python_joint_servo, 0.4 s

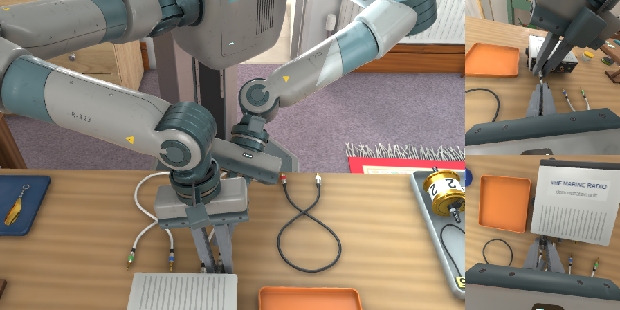R joints -49 113 45 111 96 -68 79, 565 -445 56, 20 4 -98, -63 -76 -16, 17. L joints 99 -17 -109 93 36 -45 111, 522 -408 49, 44 -70 -57, -64 -68 34, 4. Torso joints 469. Camera 880 -676 677, -56 46 -69, 63 78 0
right.servo_j([-0.850, 1.966, 0.779, 1.941, 1.680, -1.191, 1.372])
right.gripper.move(0.017)
left.servo_j([1.730, -0.297, -1.895, 1.623, 0.629, -0.785, 1.937])
left.gripper.move(0.004)
torso.move(0.469)

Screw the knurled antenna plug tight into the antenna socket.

right.servo_j([-0.868, 1.583, 0.800, 1.988, 1.824, -0.770, 1.048])
right.gripper.move(0.012)
left.servo_j([1.729, -0.294, -1.895, 1.624, 0.629, -0.782, 1.936])
left.gripper.move(0.000)
